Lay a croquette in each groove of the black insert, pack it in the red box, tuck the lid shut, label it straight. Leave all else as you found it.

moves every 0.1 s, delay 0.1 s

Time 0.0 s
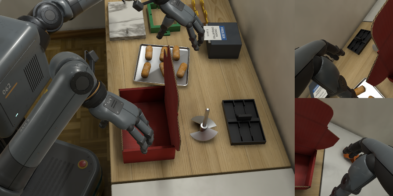C553 R482687364501600500594499467096t517487622i529606624m506607625r482607621e409676306 L519693447500600500405500533096t517513622i529394623m506393625r482393621e463693525

hold
R500498500 L500498500
R500495500e500495500 L500495500e500495500
R500490500e500489500 L500490500e500490500
R499485500e500485500 L499485500e499485501
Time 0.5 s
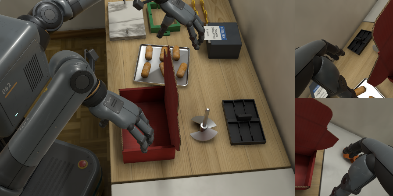C553 R482685364501600500594500467096t517487622i529606624m506607625r482607621e409674306 L519691447499600500405500533096t517513622i529394623m506393625r482393621e463691525

R499481500e500482500 L499481500e500481500
R500477500e501479501 L500477500e501479499
R500474500e501477501 L500474500e502478498
R500476500e501477501 L500476500e501478499
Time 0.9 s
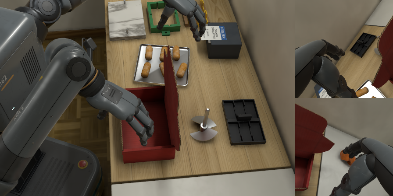C553 R482675364501600500594499467096t517487622i529606624m506607625r482607621e409665307 L519681447499600500405500533096t517513622i529394623m506393625r482393621e464682525

R500479500e500478500 L500478500e500478500
R500478500e500478500 L500478500e500478500
R500478500e500478500 L500478500e500478500
R500478500e500478500 L500478500e500478500
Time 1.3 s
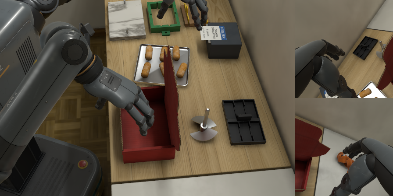C553 R482666364501600500594499467096t517487622i529606624m506607625r482607621e409657307 L519672447500600500405500533096t517513622i529394623m506393625r482393621e464674525

R499479500e500479500 L500479500e500478500
R499478500e500478500 L500478500e500478500
R500478500e500478500 L499478500e500478500
R500478500e500478500 L499478500e500478500
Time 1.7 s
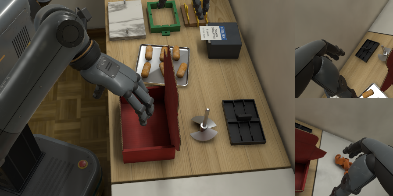C553 R482655364501600500594499467096t517487622i529606624m506607625r482607621e409645307 L519661447500600500405500533096t517513622i529394623m506393625r482393621e464662525

R500479500e500479500 L500479500e500479500
R500479500e500479500 L500479500e500479500
R500480500e500479500 L500480500e500479500
R500479500e500478500 L500479500e500478500
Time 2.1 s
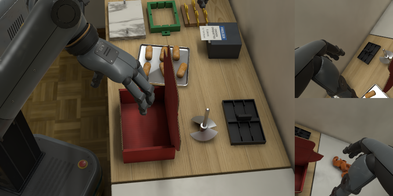C553 R482647364501600500594500467096t517487622i529606624m506607625r482607621e410638307 L519653447499600500405500533096t517513622i529394623m506393625r482393621e464655525

R500477500e500477500 L500477500e500477500
R500477500e500477500 L500477500e500477500
R499478500e500478500 L500478500e500478500
R499479500e499479500 L500479500e499478501
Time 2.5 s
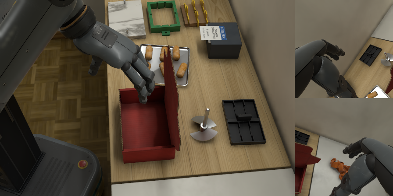C553 R482636364501600500594500467096t517487622i529606624m506607625r482607621e409626307 L519642447500600500405500533096t517513622i529394623m506393625r482393621e464643525

R500481500e500481500 L500481500e500481500
R500486500e499483499 L500486500e499483502
R500491500e499488499 L500491500e498488502
Re499495499 Le499495501
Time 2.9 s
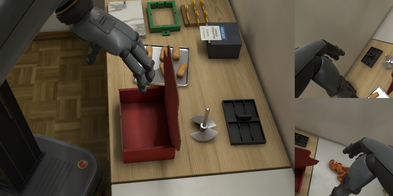C553 R482630364501600500594500467096t517487622i529606624m506607625r482607621e409619306 L519636447500600500405500533096t517513622i529394623m506393625r482393621e463635525

hold
hold
B501500499
L499499500 B506500490
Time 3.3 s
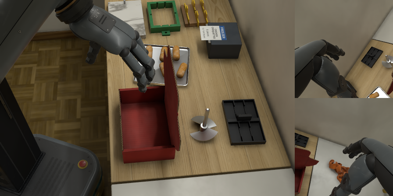C553 R482630364501600500594500467096t517487622i529606624m506607625r482607621e409619306 L519636447500600500405500533096t517513622i529394623m506393625r482393621e463635526

B516500474
L502500497 B527499455
R504502495 B533498445
B532498447
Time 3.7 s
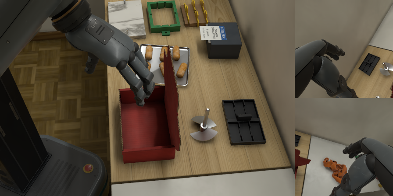C553 R483629348501600500590499456096t517487622i529606624m506607625r482607621e404619299 L529636427500600499410500543096t517513622i529394623m506393625r482393621e483635511

B526499460
B514500480
hold
R495496509 L495497510
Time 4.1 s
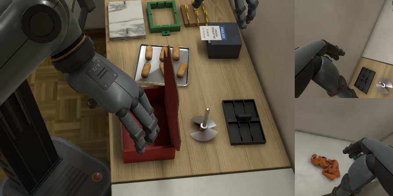C553 R483630335500600501586500449096t517487622i529606623m506607625r482607621e400619294 L536636409499600501414499550096t517513622i529394623m506393625r482393621e496635498

hold
hold
hold
L501501496
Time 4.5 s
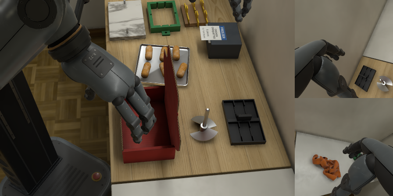C553 R483630338501600500587499450096t517487622i529606623m506607625r482607621e401619295 L535636413500600500413500550096t517513622i529394623m506393625r482393621e495635500

hold
hold
hold
hold
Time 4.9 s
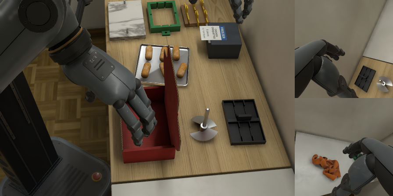C553 R483629338501600500586499450096t517487622i529606623m506607625r482607621e401619295 L535635412500600500413500550096t517513622i529394623m506393625r482393621e495635500

Lm500502500
Lm500519499r501511502
Lm500544486r504542495
Li500501500m500556464r505564468
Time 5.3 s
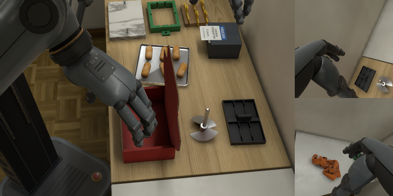C553 R483630337501600500586500450096t517487622i529606623m506607625r482607621e401619295 L535636412499600500413500550093t517513622i529394623m506413623r483407623e496635499

Lm500544457r504554450
Lm500521467r501527455
hold
Lm500502493r500501492
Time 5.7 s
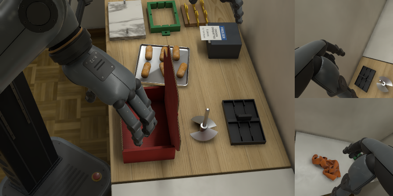C553 R483630337501600500586500450096t517487622i529606623m506607625r482607621e401619295 L535636412499600500413500550071t517513622i529395624m506456580r487461572e495635499

Lm500500495r500500495
L500501500r500499496
L504505498499498501500
L509511494498495503500
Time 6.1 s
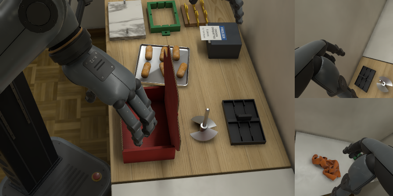C553 R483630337501600500586499450096t517487622i529606623m506607625r482607621e401619295 L536636412499600500413500550071t517513622i529395624m506456575r487460568e495635499

L515519491498493504500e505502494
L521528488497490505500e504503494
L525536486496487506500e505506492
L527545484497486507500e507508488
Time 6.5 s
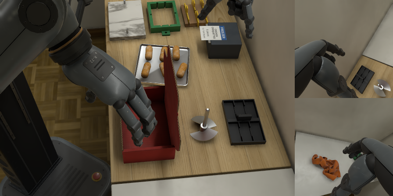C553 R483630337501600500586499450096t517487622i529606623m506607625r482607621e401619295 L544648406491599495407494536071t517513622i529395624m506456575r487460567e498638496

L529553484498484506500e507510487
L529560486499482505500e507511486
L528566489500482503500e506510487
L526570492501483501500e506509486
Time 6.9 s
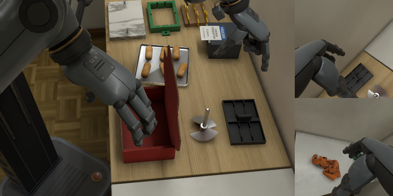C553 R483630337501600500586499450096t517487622i529606623m506607625r482607621e401618295 L555670401485598491402486515071t517513622i529395623m506456575r487460567e500641491

L523572496502484499500e506509485
L520570501503485498500e505508486
L517565505504487496500e505508485
L514560508505489495500e504507486
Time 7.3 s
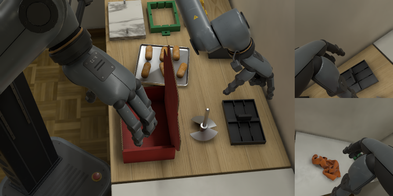C553 R483630337501600500586499450096t517487622i529606623m506607625r482607621e401619295 L565704401489599493401488489071t517513622i529395623m506456575r487460567e504646483

L511552509504492494500e503508488
L509544510504494494500e501506492
L506535510503496495500e502504492
L505525509502497495500e501503495
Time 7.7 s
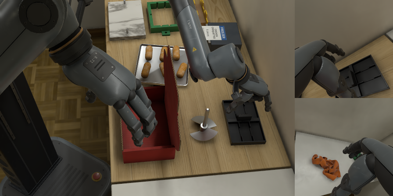C553 R483630337501600500586499450096t517487622i529606623m506607625r482607621e401619295 L569722404496600498402496480071t517513622i529395623m506456575r487460567e504648479

L503517506502499497500e501501496
L502509504
L501502501500500499500
hold
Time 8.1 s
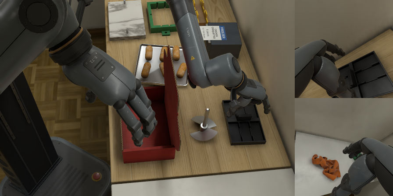C553 R483630337501600500586500450096t517487622i529606623m506607625r482607621e401619295 L570729407500600500402500478071t517513622i529395623m506456575r487460567e505649477

hold
L499503503t500499500i500503501
L498507505t500495501i499510501
L499510504t500494502
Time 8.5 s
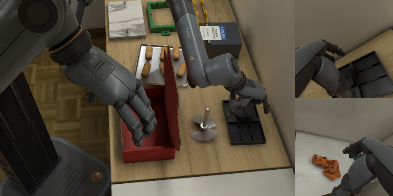C553 R483630337501600500586499450096t517487622i529606623m506607625r482607621e401619295 L570730408500600500402500478068t517512622i529398624m506456575r487460567e505649478

L500511502t500492502i499507501
L500510500t500495501i500506500
L500509500i500506500
L499508500t500497500
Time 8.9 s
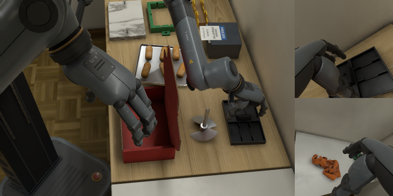C553 R483630337501600500586499450096t517487622i529606623m506607625r482607621e401619295 L570734408500600500402500478056t517504624i528407625m506456575r487460567e504651478

L500505500t500496500i500505500
L500502500i500506500
Lt500497499i500506500
Lt499497499i499506500
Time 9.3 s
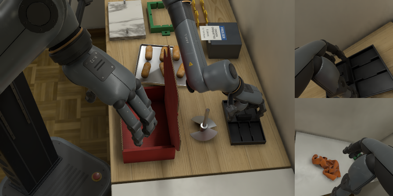C553 R483630337501600500586499450096t517487622i529606623m506607625r482607621e401619295 L570736408500600500402500478048t517500624i527415625m506456575r487460567e504652477

Lt499496500i499506500
Lt500494500i500505500
Lt500494500i499505500
Li499505500
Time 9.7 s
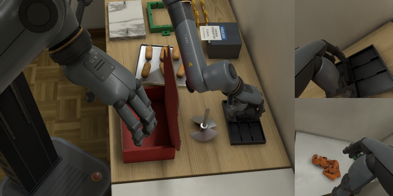C553 R483630337501600500586499450096t517487622i529606623m506607625r482607621e401619295 L570736408500600500402500478039t517494623i526422625m506456575r487460567e504652477

Lt500496500i500505500
Lt500496500i500505500
Lt500496500i500504500
Lt500495500i500504500
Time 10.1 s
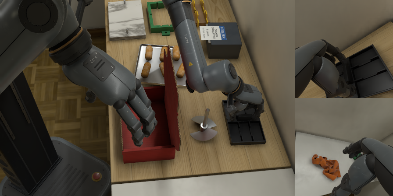C553 R483630337501600500586499450096t517487622i529606623m506607625r482607621e401619295 L570736408500600500402500478032t517490623i526427625m506456575r487460567e504652477

L500500500t500495500i500504500
Lt500495500i500505500
Lt500499500i500501500
L500495500t500489499i499510497m500500498r500500498
L500488500t501479497i498519494m500500497r500500497
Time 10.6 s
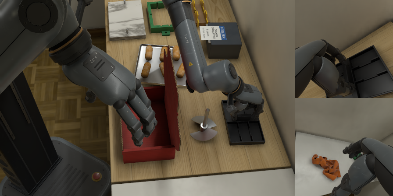C553 R483630337501600500586499450096t517487622i529606623m506607625r482607621e401619295 L570736408500600500402500478027t517487623i526430625m506456575r487460567e504652477

L501482500500503500500t502473495i498524492
L501480500500507500500i498523492m500500497r500500497
L502480501500510500500t505472494i498525491m500500497r500500497
L504482501500514500500m500500497r500500497e500485509
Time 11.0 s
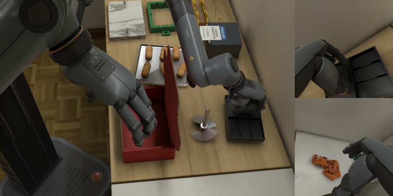C553 R483630337501600500586500450096t517487622i529606623m506607625r482607621e401619295 L570730408500600500401500483024t514485623i525432624m506456572r487460564e504649480

L505485501500514500500m500500497r500500497
L504488500500513500500m500500497r500500497
L503490500500510500500
L502492500500507500500t507473494m500500497r500499497
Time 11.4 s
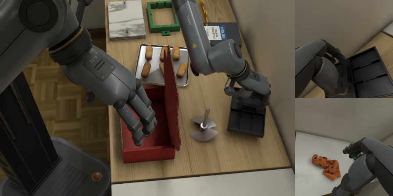C553 R483630337501600500586500450096t517487622i529606623m506607625r482607621e401619295 L572723409500600500400500505024t514484623i525431624m506456567r487460560e503643484

L500495500500504500500
L500498500
Li498526491m500499498r500499499
hold
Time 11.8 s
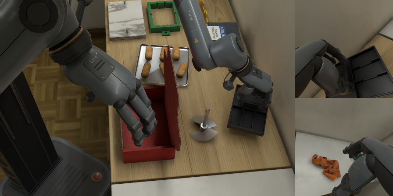C553 R483630337501600500586500450096t517487622i529606623m506607625r482607621e401619295 L573721409500600500401500510024t516484623i526431625m506456565r487459557e503642485

hold
B497500506
B488500521
L499499502 B478499540
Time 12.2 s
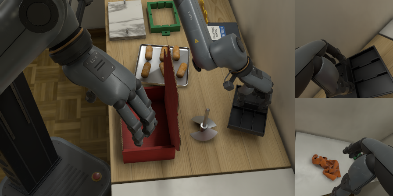C553 R483630337501600500587500450096t517487622i529606623m506607625r482607621e401618295 L573721409500600500400500510025t516484623i526431625m506455563r487458557e503642485

R497498505 B471498554
L497497507 B472498555
B478499542
L501500497 B489499521
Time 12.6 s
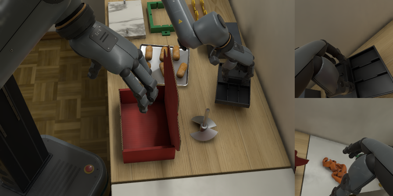C553 R482629359501600500593499463096t517487622i529606623m506607625r482607621e409618304 L561721443500600500400500495025t516484623i526431625m506455563r487458557e479642509

R504503492
R504503491 L504502492
hold
hold
